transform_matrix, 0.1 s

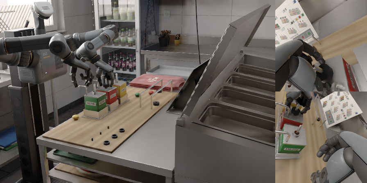R 528 -280 233, -2 -2 -100, 58 81 -3, 36, tips 17 21 124, 26 73 125, 6 73 125, -13 40 66. L 507 -19 158, -1 0 -100, -96 -27 1, 28, tips 16 -16 124, 26 -77 125, 6 -44 75, -13 -40 66. Base. Camera 1389 -1451 649, -41 86 -31, 90 43 -2
right matrix: -0.811 0.585 -0.020 0.528 0.585 0.811 -0.018 -0.280 0.006 -0.026 -1.000 0.233; gripper: 0.036; thumb: 0.017 0.021 0.124; index: 0.026 0.073 0.125; middle: 0.006 0.073 0.125; ring: -0.013 0.040 0.066
left matrix: 0.271 -0.962 -0.005 0.507 -0.962 -0.271 -0.002 -0.019 0.000 0.006 -1.000 0.158; gripper: 0.028; thumb: 0.016 -0.016 0.124; index: 0.026 -0.077 0.125; middle: 0.006 -0.044 0.075; ring: -0.013 -0.040 0.066
base: 0.000 0.000 0.000

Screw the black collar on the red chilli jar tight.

right matrix: -0.811 0.585 -0.020 0.528 0.585 0.811 -0.018 -0.280 0.005 -0.026 -1.000 0.233; middle: 0.006 0.073 0.124
left matrix: 0.270 -0.963 -0.007 0.508 -0.963 -0.270 -0.004 -0.019 0.002 0.007 -1.000 0.158; gripper: 0.027; thumb: 0.017 -0.018 0.124; index: 0.026 -0.075 0.125
